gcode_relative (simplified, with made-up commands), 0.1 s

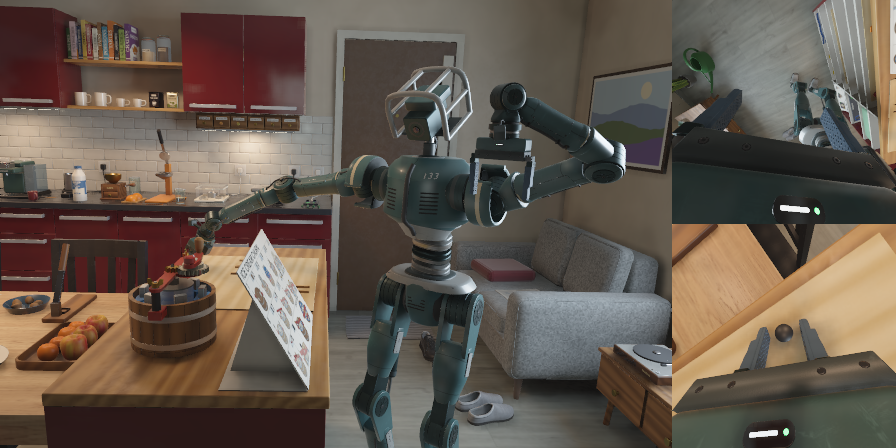R 332 -840 22, 17 -51 -84, -95 -30 -1, 42. L 322 339 424, 0 0 -100, 0 -100 0, 110. Base. Camera 1427 739 564, -77 -61 -20, -62 78 3

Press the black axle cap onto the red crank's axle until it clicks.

T1 G91 G1 X0.0 Y0.0 Z0.0 A0.0 B0.0 C0.5 S10.2
